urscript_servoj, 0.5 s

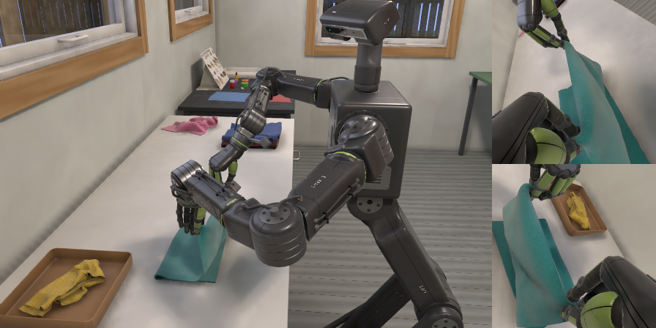R joints 93 40 -106 128 48 -59 63, 406 -56 956, 4 -4 -100, 79 61 1, 0, tips 18 42 124, 22 55 127, 3 46 125, -13 47 122, -28 49 109. L joints 65 57 -71 108 96 -60 -41, 438 168 941, 7 1 -100, -13 99 0, 0, tips 13 -48 122, 22 -51 126, 3 -45 125, -13 -47 122, -28 -49 109. Torso joints 450. Base. Camera 188 1138 1534, 12 -92 -38, -99 -12 0
servoj([1.6252, 0.7020, -1.8453, 2.2369, 0.8350, -1.0340, 1.1022]) # right
rq_move(255) # right
set_thumb([0.018, 0.042, 0.124]) # right
set_index([0.022, 0.055, 0.127]) # right
set_middle([0.003, 0.046, 0.125]) # right
set_ring([-0.013, 0.047, 0.122]) # right
set_little([-0.028, 0.049, 0.109]) # right
servoj([1.1310, 0.9988, -1.2355, 1.8811, 1.6790, -1.0434, -0.7136]) # left
rq_move(255) # left
set_thumb([0.013, -0.048, 0.122]) # left
set_index([0.022, -0.051, 0.126]) # left
set_middle([0.003, -0.045, 0.125]) # left
set_ring([-0.013, -0.047, 0.122]) # left
set_little([-0.028, -0.049, 0.109]) # left
set_torso([0.450])
set_base([0.000, 0.000, 0.0000])

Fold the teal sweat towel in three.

servoj([1.7230, 0.7150, -1.8259, 2.1156, 1.0209, -0.9702, 0.9501]) # right
set_thumb([0.020, 0.078, 0.105]) # right
set_index([0.019, 0.030, 0.116]) # right
set_middle([0.006, 0.037, 0.119]) # right
set_ring([-0.013, 0.048, 0.122]) # right
set_little([-0.028, 0.050, 0.109]) # right
servoj([1.2324, 0.8792, -1.2245, 1.7022, 1.7609, -1.1598, -0.7736]) # left
rq_move(254) # left
set_thumb([0.020, -0.078, 0.104]) # left
set_index([0.019, -0.029, 0.115]) # left
set_middle([0.006, -0.037, 0.120]) # left
set_little([-0.028, -0.050, 0.109]) # left
set_torso([0.452])
set_base([0.000, 0.000, -0.0001])
